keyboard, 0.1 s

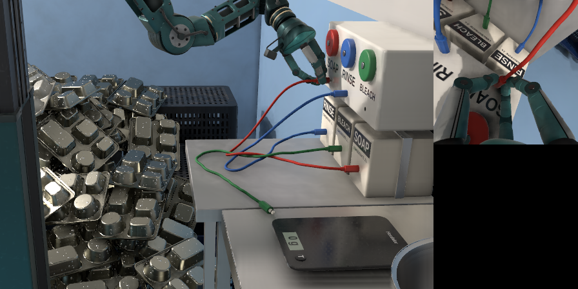R 256 335 1379, 55 83 -9, -10 18 98, 7, tips 0 -23 151, 5 3 152, -5 3 153. Base. Camera 1414, 1 35 94, 100 -2 0

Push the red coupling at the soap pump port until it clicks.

> d4 q1 z22
